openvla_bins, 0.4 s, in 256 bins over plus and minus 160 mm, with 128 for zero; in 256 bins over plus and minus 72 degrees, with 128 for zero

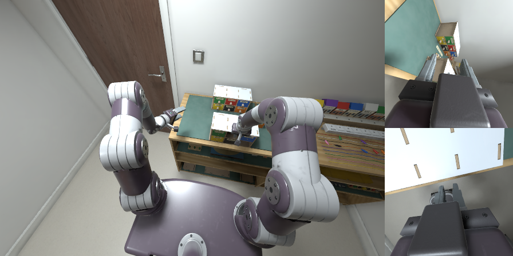R 275 44 778, 14 36 92, 97 15 -20, 21. L -70 -97 799, 62 -40 68, 39 -59 -71, 60. Base. Camera 830, 0 -59 -81

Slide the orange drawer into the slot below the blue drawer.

200 109 128 126 129 128 57 128 128 128 128 128 128 162 128 128 128
